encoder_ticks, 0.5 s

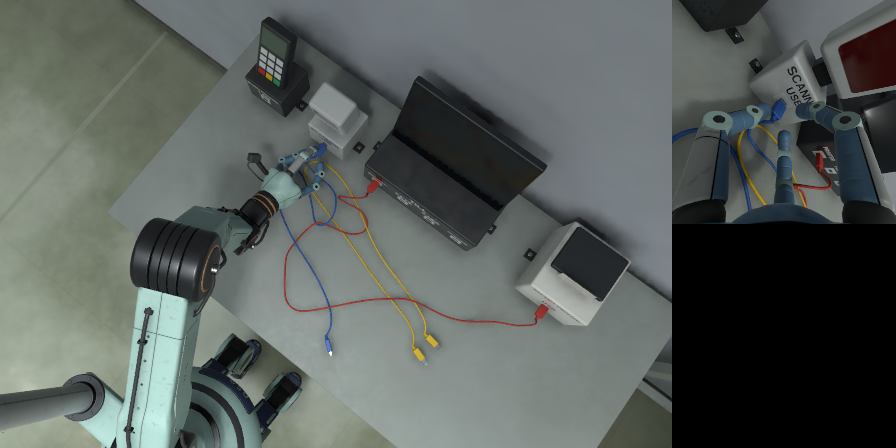R joints -24 50 116 27 -63 55, 603 170 60, 94 -1 -34, 15 -88 45, 34, tips 0 -25 147, 21 12 146, -22 13 147. Torso joints 308. Base. Camera 375 -106 1199, 12 12 -99, 61 -79 -2
1778,2613,3373,2352,1333,2673,34,0,-25,147,21,12,146,-22,13,147,308,0,0,2048

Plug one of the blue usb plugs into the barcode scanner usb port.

1778,2610,3398,2339,1317,2669,35,0,-25,147,22,12,147,-22,13,147,308,0,0,2048
